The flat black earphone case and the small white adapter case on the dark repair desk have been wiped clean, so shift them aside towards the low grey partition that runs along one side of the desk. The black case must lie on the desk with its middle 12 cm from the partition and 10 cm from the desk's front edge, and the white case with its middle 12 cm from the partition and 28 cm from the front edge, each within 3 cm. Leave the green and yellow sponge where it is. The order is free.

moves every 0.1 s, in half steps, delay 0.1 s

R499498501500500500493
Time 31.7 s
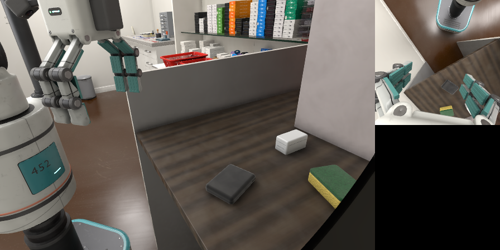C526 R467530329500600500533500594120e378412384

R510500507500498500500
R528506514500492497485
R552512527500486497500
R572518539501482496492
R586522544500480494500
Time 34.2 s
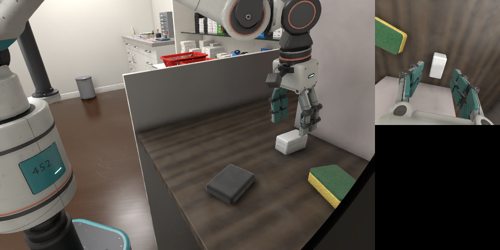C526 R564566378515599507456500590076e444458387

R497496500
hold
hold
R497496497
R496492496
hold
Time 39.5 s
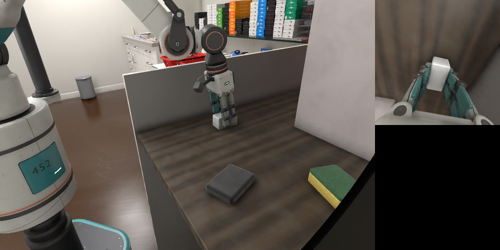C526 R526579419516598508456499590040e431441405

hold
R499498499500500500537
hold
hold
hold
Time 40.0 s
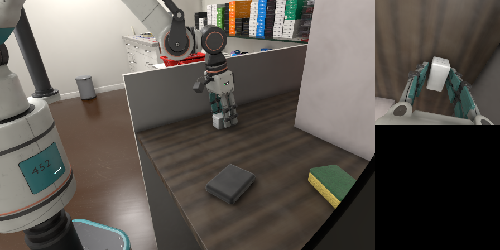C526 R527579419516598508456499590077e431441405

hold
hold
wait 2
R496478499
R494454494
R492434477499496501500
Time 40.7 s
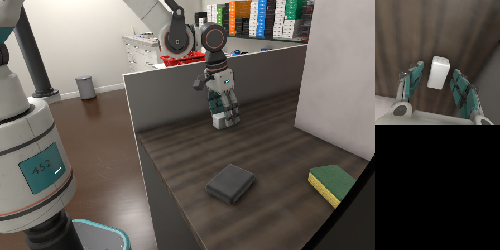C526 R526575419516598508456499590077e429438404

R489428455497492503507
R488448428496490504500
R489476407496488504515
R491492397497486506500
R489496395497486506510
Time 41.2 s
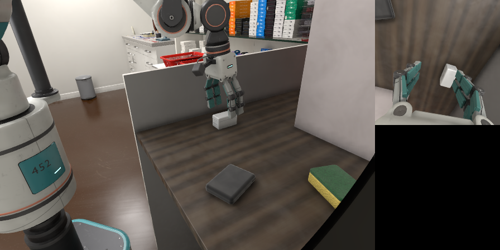C526 R524564399511599507447500585092e423433396

R489498395496488504500
R488498397494488506508
R489496395494488506500
R489496395496488504500
R489498395496488504500
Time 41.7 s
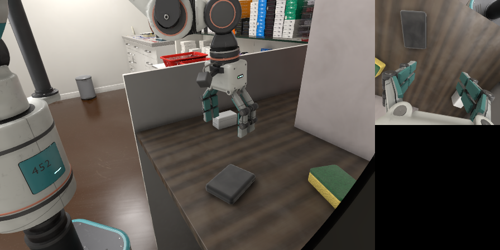C526 R522564370505600504437500578106e424435385

R488500397494488506500
R489506401494488506500
R491518411494488503500
R493530439494490503500
R496534470497494503500
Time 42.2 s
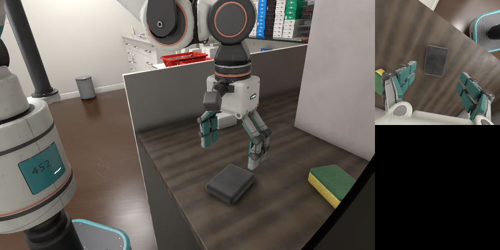C526 R520568345501600501429500570106e427440375

R499522493499496501500
hold
hold
hold
hold
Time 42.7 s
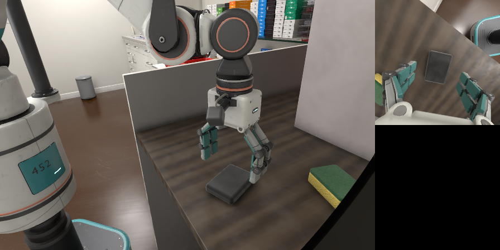C526 R520572345500600500427500569106e429441374

hold
hold
R499498501
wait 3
R497518500
R496538499
R497544497500498500500
R499536499
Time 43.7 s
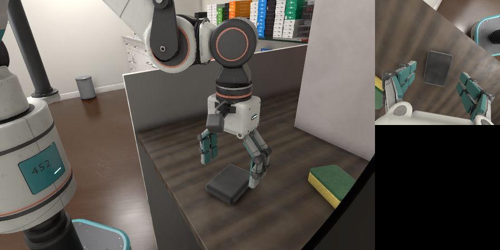C526 R519577345500600500427500569106e432445373

R497518500
hold
hold
R499496499500500500460
R499498499500500500460
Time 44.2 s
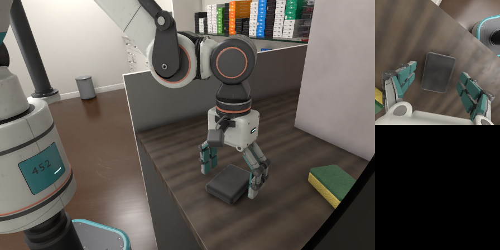C526 R519581345500600500427500568106e433447372

R499498499500500500460
hold
R497496500500500500470
hold
hold
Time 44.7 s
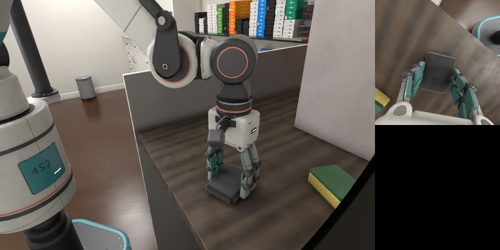C526 R519581344500600500427500568070e433447372

R500498500500500500493
R499498501500500500504
hold
hold
R499496499
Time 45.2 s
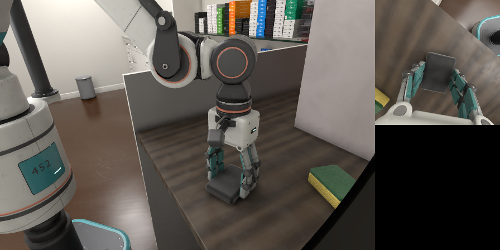C526 R519581345500600500427500568069e433447373

hold
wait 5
R496496499
hold
hold
hold
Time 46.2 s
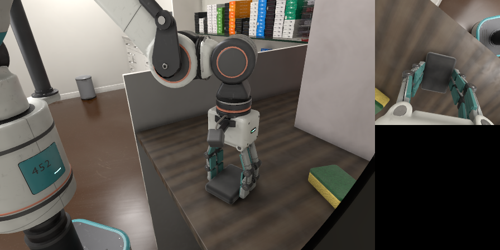C526 R519581344500600500427500568069e433447372

R493476510
R487456521
R477454534
R476466538
R484482524
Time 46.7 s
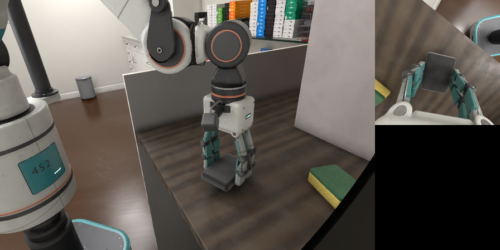C526 R516574350500600500427500568069e427439377

R493494507
hold
hold
R490496515
R477494534
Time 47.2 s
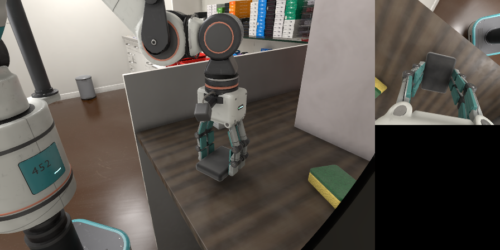C526 R515573352499600500427500568069e426438378

R464494558
R454494573
R450496580
R449496582
R447496583
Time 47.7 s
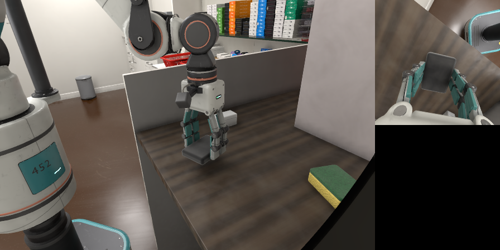C526 R504572371500600499427501568069e420431387

R449496585
R449498585
R450502580
R456520569
R464536555
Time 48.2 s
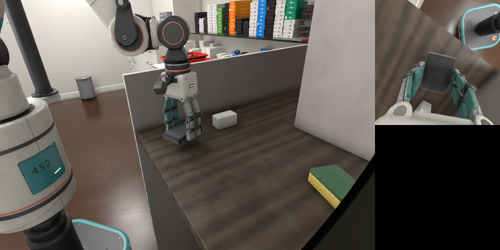C526 R490573393500600499427501568069e416427396

R479538532
R491532511
R497516500
R499502499
hold
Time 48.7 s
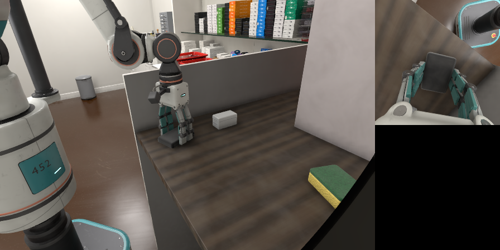C526 R486581400499600500427500568070e420431398

hold
R499498499500500500536
hold
hold
hold
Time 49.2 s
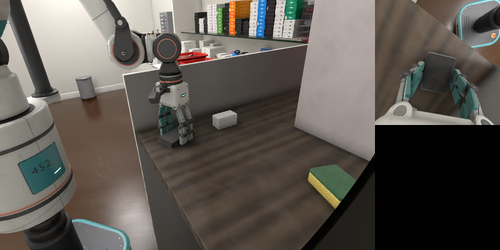C526 R487582400500600500427500568093e421431398

hold
hold
R497486500
R497466500
R494438497
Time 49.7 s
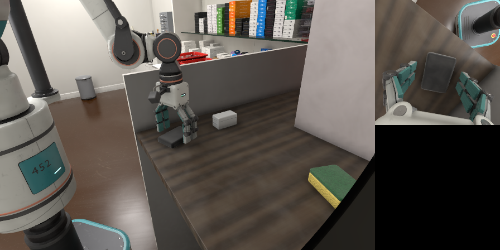C526 R486580400499600500427500568106e418429398

R489414494
R480402491
R473400487
R470412487
R475434489
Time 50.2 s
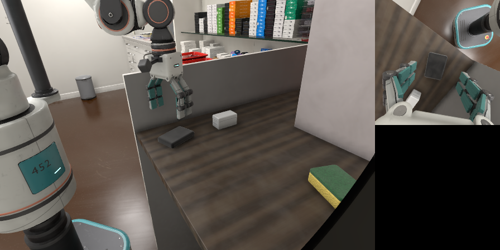C526 R482556398499600500427500568106e395416397

R484460493
R493482496
hold
hold
hold
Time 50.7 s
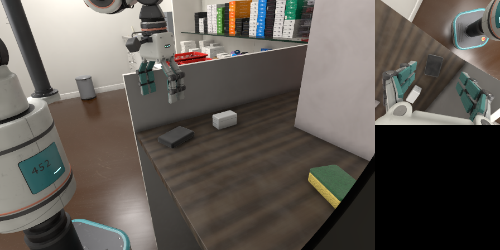C526 R480549397499600500427500568106e389414397

hold
hold
hold
hold
hold
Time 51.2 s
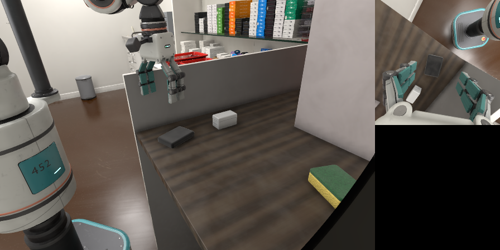C526 R480549396500600500427500568106e389414397

hold
hold
hold
hold
hold
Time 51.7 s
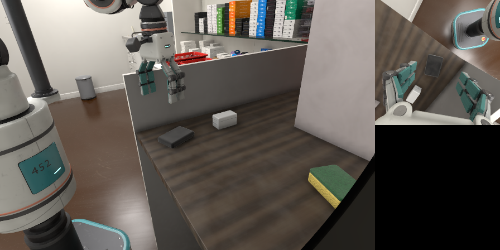C526 R480549396500600500427500568106e389414397

done
